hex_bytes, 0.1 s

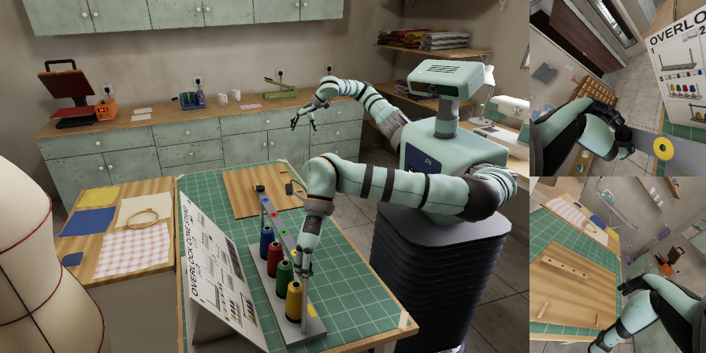R 151 466 1268, 0 100 1, -97 0 24, 81, tips 13 -10 103, 18 89 104, 3 90 105. L 68 489 489, 0 100 1, 33 0 94, 31, tips 13 -18 105, 20 -61 105, 5 -61 105. Base. Camera 1607, -2 48 88, 100 4 0

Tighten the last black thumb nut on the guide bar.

8008008008008008000008008008008008008008008008008007F78018268015E0BEA800800800800800800800800800800800800
